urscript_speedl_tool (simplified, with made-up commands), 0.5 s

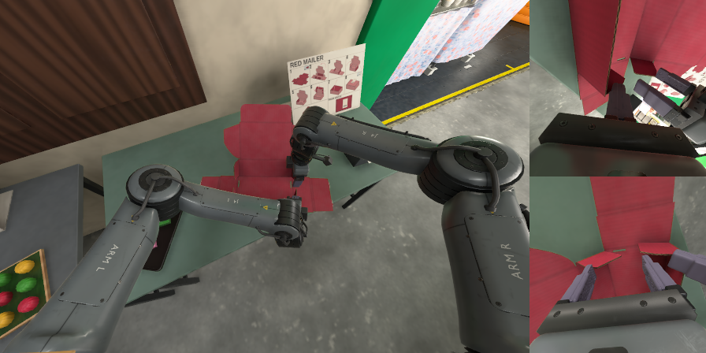R 121 627 346, 0 100 6, 1 6 -100, 83. L 117 643 245, 24 65 73, -1 -75 67, 0. Base. Head 0 62. Camera 732, 0 88 47, 100 0 0

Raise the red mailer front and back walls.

right: speedl(in_tool([-0.003, 0.038, 0.016, -0.02, 0.00, 0.00]), a=5)
right: rq_move(92)
left: speedl(in_tool([-0.004, 0.003, -0.043, 0.01, 0.00, 0.02]), a=5)
left: rq_move(254)
set_base([0.000, 0.000, 0.000])
set_head([0.00, 0.00])
